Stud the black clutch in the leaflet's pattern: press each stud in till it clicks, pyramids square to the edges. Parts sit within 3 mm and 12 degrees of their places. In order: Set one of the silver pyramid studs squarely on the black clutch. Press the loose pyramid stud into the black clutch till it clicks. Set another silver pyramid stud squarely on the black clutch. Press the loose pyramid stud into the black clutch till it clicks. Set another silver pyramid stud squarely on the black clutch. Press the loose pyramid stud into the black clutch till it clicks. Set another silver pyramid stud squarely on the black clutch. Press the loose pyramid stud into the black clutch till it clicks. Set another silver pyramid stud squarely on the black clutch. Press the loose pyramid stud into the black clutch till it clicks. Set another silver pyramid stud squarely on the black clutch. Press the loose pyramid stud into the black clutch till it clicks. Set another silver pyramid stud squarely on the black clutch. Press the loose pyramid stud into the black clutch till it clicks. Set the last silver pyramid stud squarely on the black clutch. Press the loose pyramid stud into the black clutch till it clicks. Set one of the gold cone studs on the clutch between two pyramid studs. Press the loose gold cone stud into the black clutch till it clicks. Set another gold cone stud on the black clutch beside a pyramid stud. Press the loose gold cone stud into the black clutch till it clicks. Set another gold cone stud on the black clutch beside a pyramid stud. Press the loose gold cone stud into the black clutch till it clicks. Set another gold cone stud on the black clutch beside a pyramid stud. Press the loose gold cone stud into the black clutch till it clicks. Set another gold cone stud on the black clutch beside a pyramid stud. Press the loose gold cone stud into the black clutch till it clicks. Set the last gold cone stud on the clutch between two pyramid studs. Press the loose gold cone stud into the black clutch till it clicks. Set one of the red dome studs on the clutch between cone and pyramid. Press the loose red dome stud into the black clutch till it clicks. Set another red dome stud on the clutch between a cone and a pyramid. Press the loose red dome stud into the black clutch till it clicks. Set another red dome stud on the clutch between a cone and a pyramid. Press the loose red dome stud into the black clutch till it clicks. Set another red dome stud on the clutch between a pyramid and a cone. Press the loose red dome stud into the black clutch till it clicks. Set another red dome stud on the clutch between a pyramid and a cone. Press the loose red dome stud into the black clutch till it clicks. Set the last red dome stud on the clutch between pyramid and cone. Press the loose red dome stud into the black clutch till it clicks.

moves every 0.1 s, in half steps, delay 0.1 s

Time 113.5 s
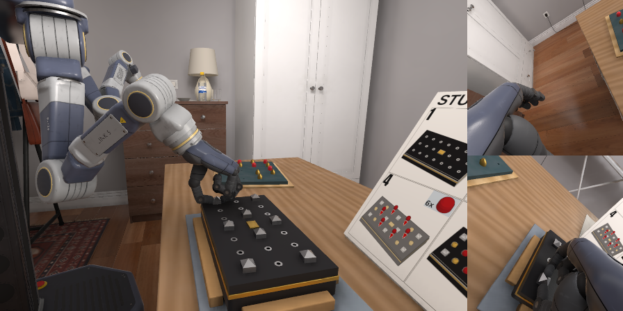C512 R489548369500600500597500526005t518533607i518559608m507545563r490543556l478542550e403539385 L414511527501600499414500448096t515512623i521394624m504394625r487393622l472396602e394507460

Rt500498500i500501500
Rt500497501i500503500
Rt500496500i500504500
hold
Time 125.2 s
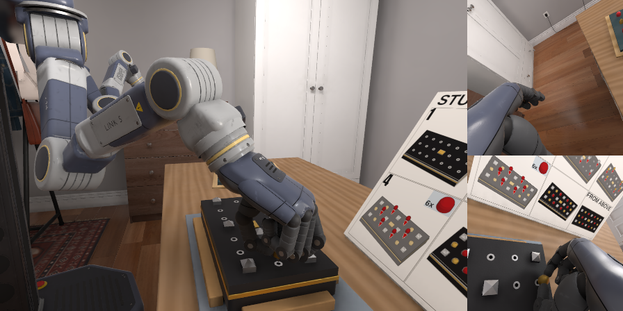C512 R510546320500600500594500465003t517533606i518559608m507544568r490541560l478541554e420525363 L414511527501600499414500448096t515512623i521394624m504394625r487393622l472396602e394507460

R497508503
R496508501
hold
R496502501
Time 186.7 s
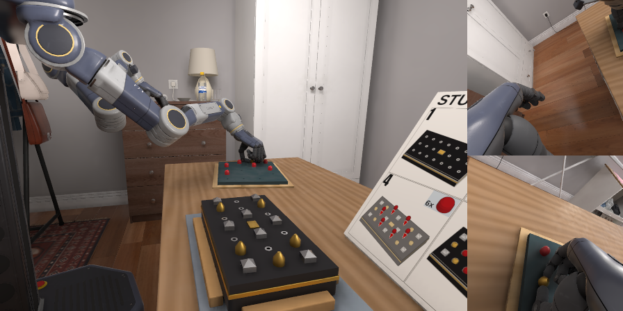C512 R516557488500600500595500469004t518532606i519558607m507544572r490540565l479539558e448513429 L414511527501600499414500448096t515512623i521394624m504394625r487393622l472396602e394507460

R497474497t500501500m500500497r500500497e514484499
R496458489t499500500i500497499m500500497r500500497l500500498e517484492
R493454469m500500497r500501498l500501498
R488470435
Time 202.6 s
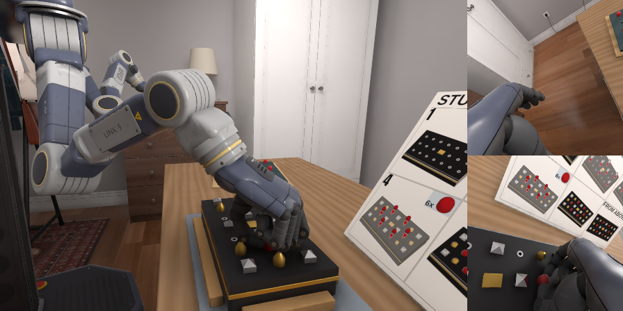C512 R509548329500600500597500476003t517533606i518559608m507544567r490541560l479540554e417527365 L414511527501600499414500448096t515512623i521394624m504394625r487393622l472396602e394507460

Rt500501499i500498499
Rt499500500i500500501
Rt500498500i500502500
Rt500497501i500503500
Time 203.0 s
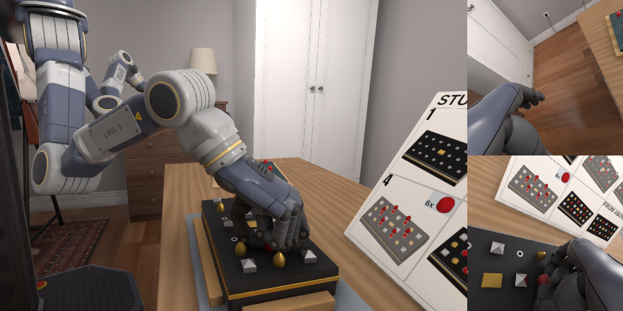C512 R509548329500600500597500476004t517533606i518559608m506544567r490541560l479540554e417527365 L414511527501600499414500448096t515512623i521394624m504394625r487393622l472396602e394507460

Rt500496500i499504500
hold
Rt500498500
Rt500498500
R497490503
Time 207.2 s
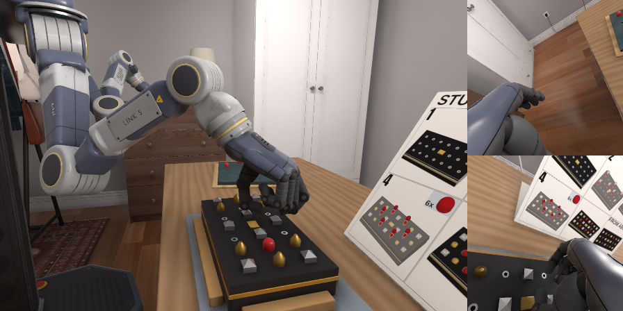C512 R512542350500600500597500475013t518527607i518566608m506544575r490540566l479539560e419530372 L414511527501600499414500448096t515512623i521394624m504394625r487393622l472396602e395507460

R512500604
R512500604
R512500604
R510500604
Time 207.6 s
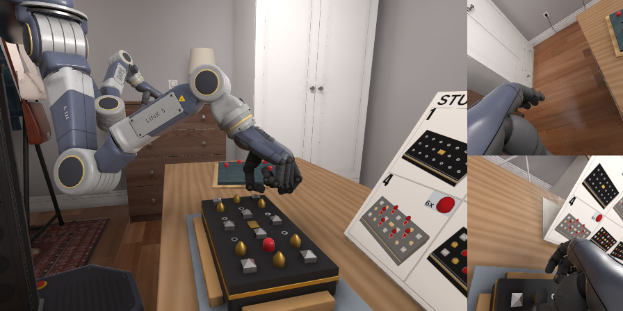C512 R516542373500600500597500475013t518527607i518566608m506544575r490540566l479539560e422532378 L414511527501600499414500448096t515512623i521394624m504394625r487393622l472396602e395507460

R510502604e534490515
R512504604e538486514
R512504602e541486520
R512508604500502500500e544484525
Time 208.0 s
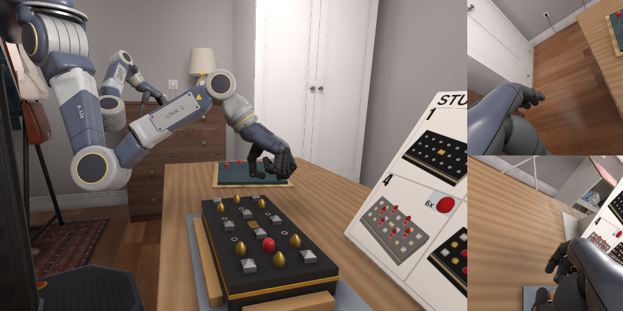C512 R519543396500600500597500475013t518527607i518566608m506544575r490540566l479539560e428531382 L414511527501600499414500448096t515512623i521394624m504394625r487393622l472396602e394507460

R512510604
R512512602
R512512602
R510512602
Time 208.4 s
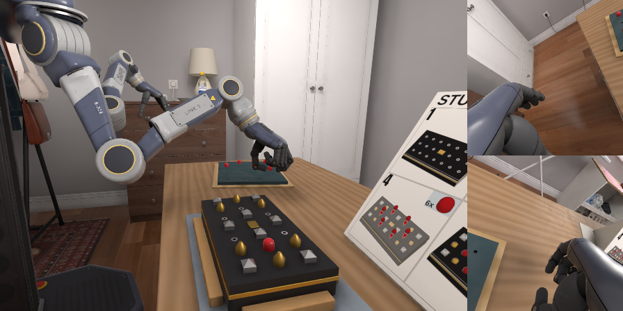C512 R522545416500600500596500473013t518527607i518566608m506544575r490540566l479539560e434529388 L414511527501600499414500448096t515512623i521394624m504394625r487393622l472396602e394507460

R512512602
R512512602
R512512602e547466549
R509512600e544462552
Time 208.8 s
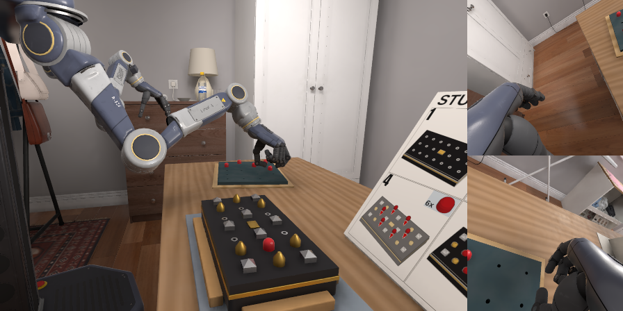C512 R526548442500600500596500473013t518527607i518566608m506544575r490540566l479539560e445522400 L414511527501600499414500448096t515512623i521394624m504394625r487393622l472396602e394507460

R509512588
R508512574
R504510556
R500508537
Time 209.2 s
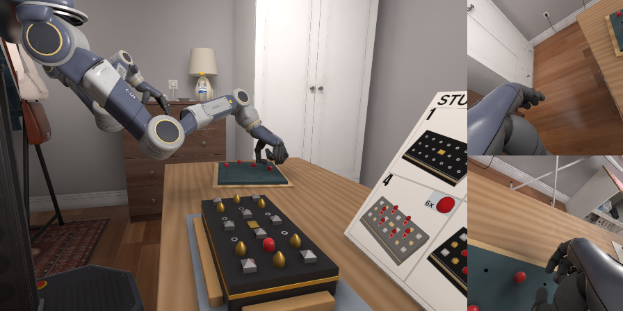C512 R529551460500600499596500473013t518527607i518566608m506544575r490540566l479539560e450517411 L414511527501600499414500448096t515512623i521394624m504394625r487393622l472396602e394507460

R498506519502502500500
R497502507
hold
hold
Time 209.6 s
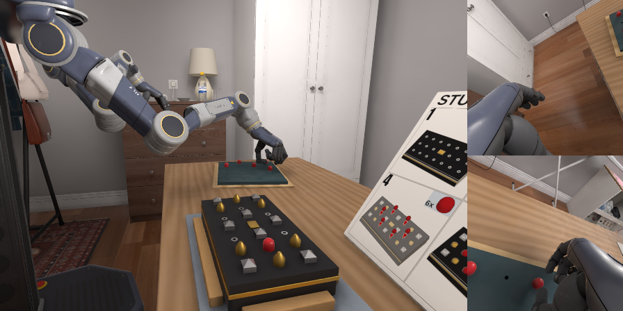C512 R529552464500600501596500472013t518527607i518566608m506544575r490540566l479539560e450516413 L414511527501600499414500448096t515512623i521394624m504394625r487393622l472396602e394507459

hold
hold
R496514499
R496526499
R496526501
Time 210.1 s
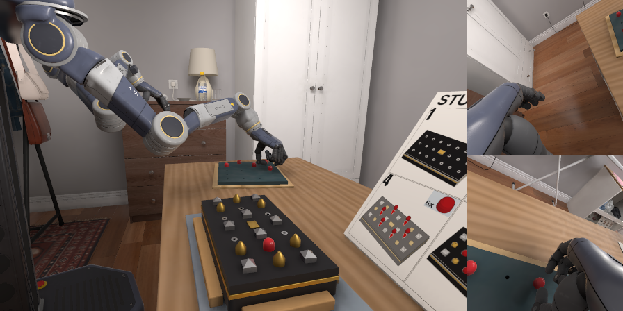C512 R529554464500600501596500473013t518527607i518566608m506544575r490540566l479539560e450516413 L414511527501600499414500448096t515512623i521394624m504394625r487393622l472396602e394507460

R496520501
R496510499
hold
R496502499t500501500
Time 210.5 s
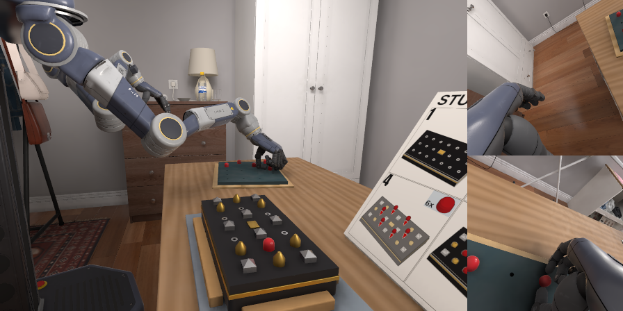C512 R529557464500600501596500473012t518528607i518566607m506544575r490540566l479539560e449517413 L414511527501600499414500448096t515512623i521394624m504394625r487393622l472396602e394507460

hold
Rt500504500i500496501
Rt500504500
Rt500504500i500495501
Ri500495500
Rt500502500i501495500
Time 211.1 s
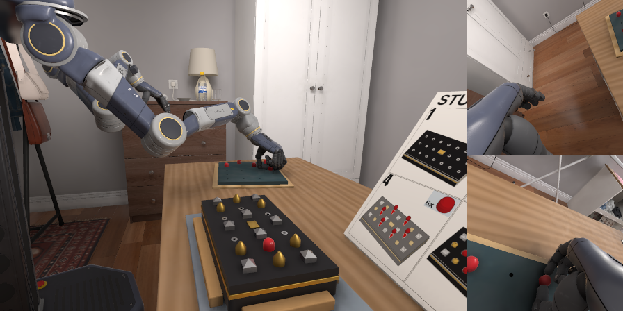C512 R529557464500600501596500473007t518531607i518562608m506544575r490540566l479539560e449517413 L414511527501600499414500448096t515512623i521394624m504394625r487393622l472396602e394507459

Rt500497500i501495500
Rt500499499i500499499
Rt500502498i500498498m500500498r500501498l500500498
Rt500505498m500500497r500500497
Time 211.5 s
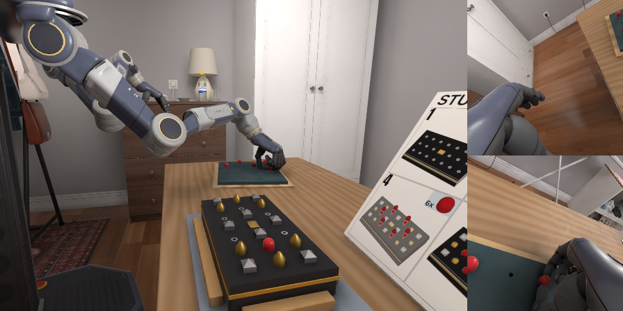C512 R529557464500600501596500472006t518530607i519558608m506544574r490540566l479539560e449517413 L414511527501600499414500448096t515512623i521394624m504394625r487393622l472396602e394507460

R496492499i500498500m500500497l500500497
R496478499i500497500m500500497r500500497
R496462493i501496499m500500497r500500497l501500498
R494454481t501503499i501495498m500500497l501501498
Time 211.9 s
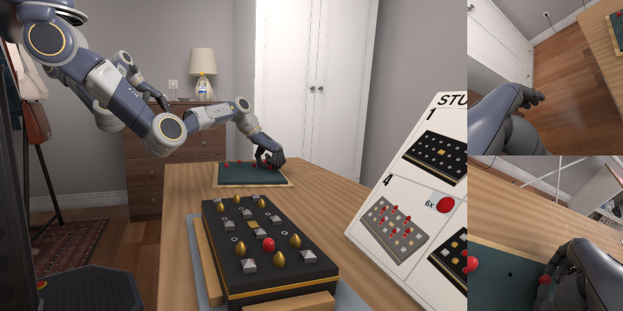C512 R529554464500600501596500472004t518533606i518559608m506544571r491540563l479539556e450517412 L414511527501600499414500448096t515512623i521394624m504394625r487393622l472396602e394507460

R491462451m500500497r500500497l500501498
R489476422e496512452
R488486404498502500500m500500497r499501498l500500498e487516441
R486488399
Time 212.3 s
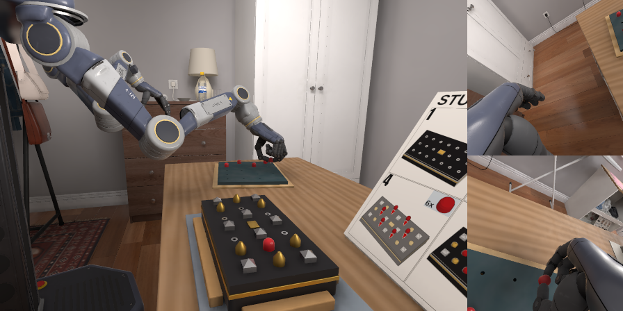C512 R528547451500600501596500472004t518533606i518559608m506544567r491540560l479540554e447520402 L414511527501600499414500448096t515512623i521394624m504394625r487393622l472396602e394507460

R486488399500502500500
R486488399m500501499r500501499l500501499
R486486399498502500500
R486486399498502500500
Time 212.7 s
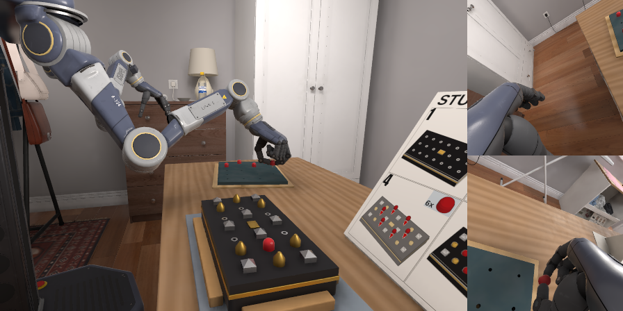C512 R526544428500600501596500471004t518533606i518559608m506544565r490541558l478541553e440526392 L414511527501600499414500448096t515512623i521394624m504394625r487393622l472396602e394507460

R486488399
R486488399500502500500e481502461
R487488401e483500461
R486492399498502500500e485500466
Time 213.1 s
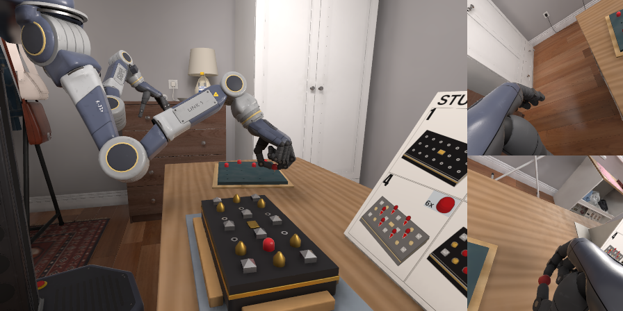C512 R523541405500600501595500469004t518533606i518559608m506545565r490542558l478541552e433528383 L414511527501600499414500448096t515512623i521394624m504394625r487393622l472396602e394507460

R486494399e485498470
R486494399500502500500e487496470
R486496399
R486496399500502500500
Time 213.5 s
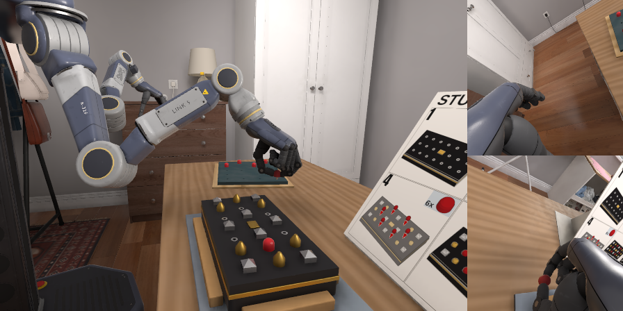C512 R521540382500600500595500468004t518533606i518559608m506545565r490542558l478541552e427529377 L414511527501600499414500448096t515512623i521394624m504394625r487393622l472396602e394507460

R486496399498502498500
R486496399498502498500
R487498401500502500500
R486502405500502500500
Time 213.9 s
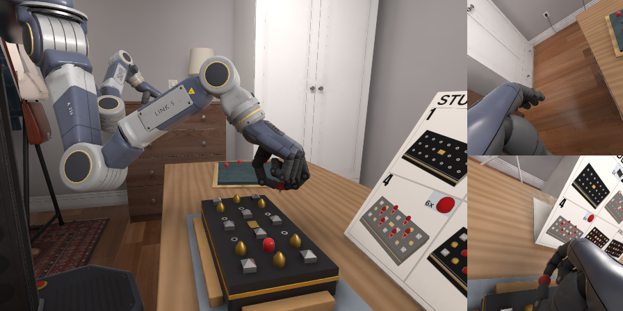C512 R519539362500600500594500467004t518533606i518559608m506545565r490542558l478541552e425528373 L414511527501600499414500448096t515512623i521394624m504394625r487393622l472396602e395507460

R487506419500502500500e504482471
R490508435e505482474
R492510455500502500500e507486484
R495510475
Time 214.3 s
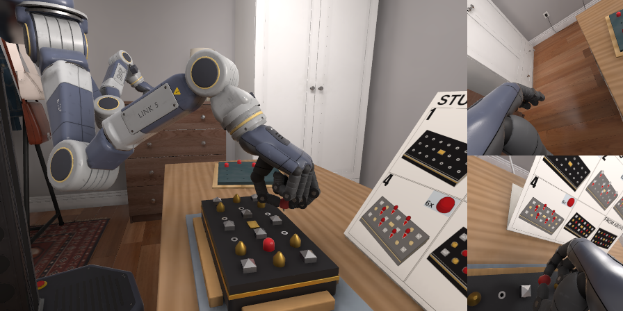C512 R517541342500600500594500466004t518533606i518559608m506545565r490542558l478541552e423526367 L414511527501600499414500448096t515512623i521394624m504394625r487393622l472396602e394507460

R496506489
hold
hold
hold
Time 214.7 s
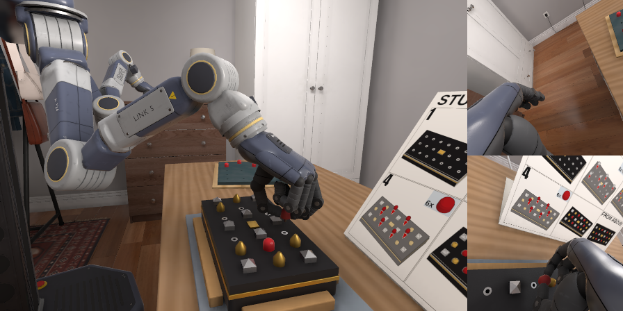C512 R516542340500600500594500465004t518533606i518559608m506545565r490542558l478541552e423526367 L414511527501600499414500448096t515512623i521394624m504394625r487393622l472396602e394507460

hold
R496510501
R494520501
R494520501
R497516503
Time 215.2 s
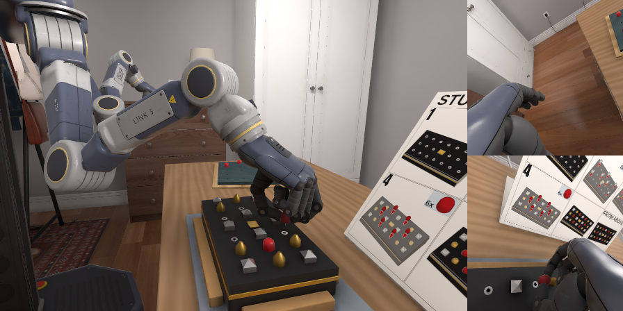C512 R516544340500600500594500465004t518533606i518559608m506545565r490542558l478541552e422527368 L414511527501600499414500448096t515512623i521394624m504394625r487393622l472396602e394507460

R497512503
R497510503
R496510501
R498508500
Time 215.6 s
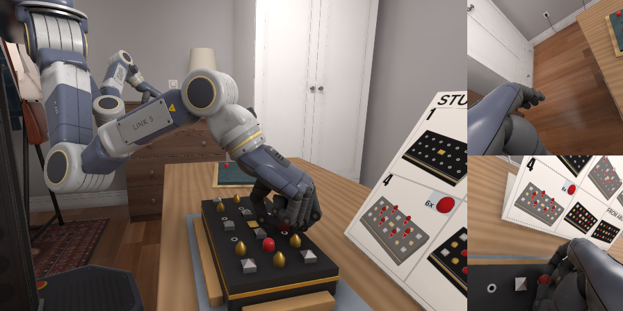C512 R516547340500600500594500465004t518533606i518559608m506545565r490542558l478541552e421528369 L414511527501600499414500448096t515512623i521394624m504394625r487393622l472396602e394507460

R498504500
hold
R496500501
hold
Rt499502499i500496498r500501499
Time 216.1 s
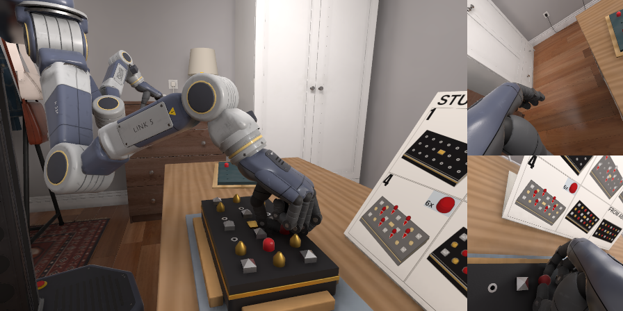C512 R516548340500600500594500465004t518533606i518559608m506545565r490542558l478541552e421528369 L414511527501600499414500448096t515512623i521394624m504394625r487393622l472396602e394507460

Rt500501500i500499500r500501500
Rt500499500i500501500r500499500
Rt500497500i500502500r500499500
Rt500496501i500504500
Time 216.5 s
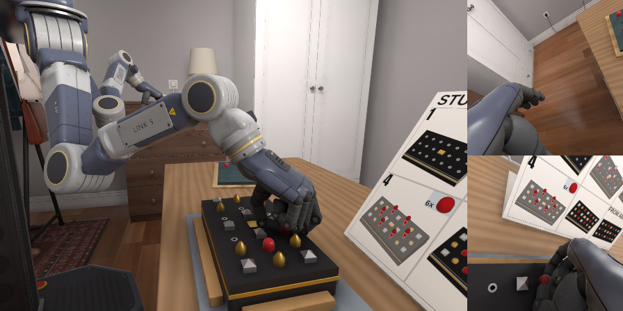C512 R516548340500600500594500465006t518532607i518560608m506545565r490541558l478541552e421528369 L414511527501600499414500448096t515512623i521394624m504394625r487393622l472396602e394507460

Rt500497500
Rt500499500i500504500m500499502r500500502l500500502
Rm500499505r500499504l500500503
R496496501m500500506l500500503
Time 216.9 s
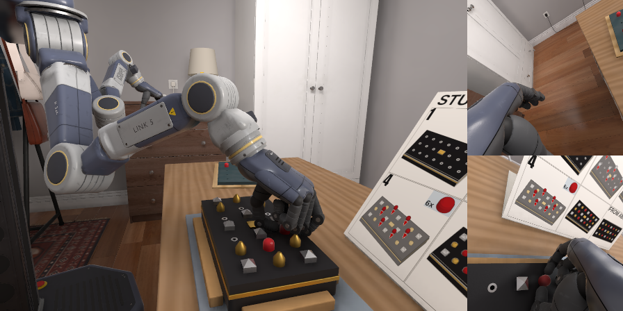C512 R516548340500600500594500465010t518529607i518564608m506544567r490541560l478541554e421528369 L414511527501600499414500448096t515512623i521394624m504394625r487393622l472396602e394507460

R496484501t499501500i499500500m500500506l501498504
R498472500m500500505r500500502
R498478500r500500502l500499503
R496492501r500500502l500500502
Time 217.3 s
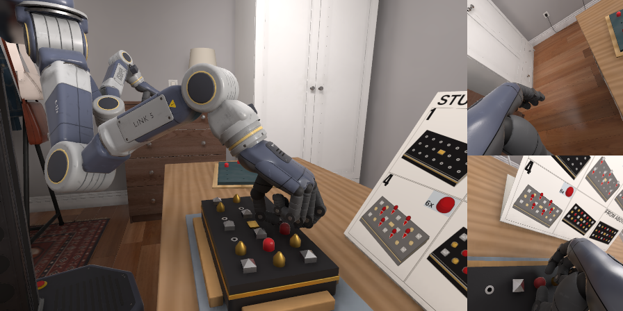C512 R516544340500600500594500465009t517530607i517565608m506544574r490540563l479539558e422527368 L414511527501600499414500448096t515512623i521394624m504394625r487393622l472396602e394507460

Rr500500502
Rr500500502
Rt500504500i500495500r500500502
Rt500505500i501495500
Ri501494500
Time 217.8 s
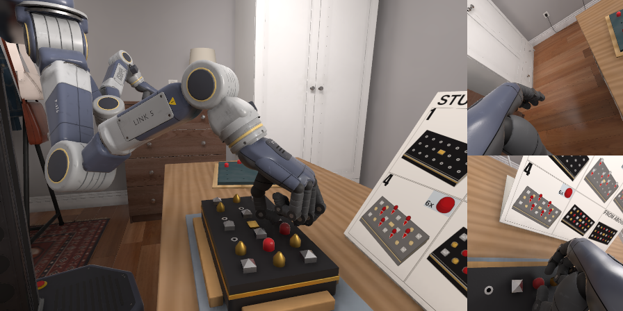C512 R516544340500600500594500465005t517533607i518561608m506544574r490540566l479539559e422527368 L414511527501600499414500448096t515512623i521394624m504394625r487393622l472396602e394507460

Ri501494500
Ri500495500
Rt500501500i500494500
Rt500502499i500494499
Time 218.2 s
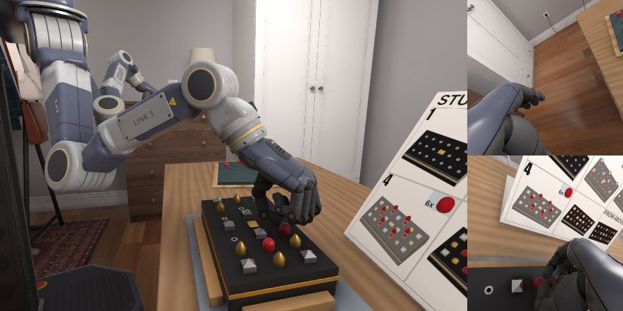C512 R516544340500600500594500465000t517535607i519555609m506544574r490540566l479539559e422527368 L414511527501600499414500448096t515512623i521394624m504394625r487393622l472396602e394507460

Rt500503499i501496499
Rt500503499
R496506501t500503500i500499500
R496514501t500504500
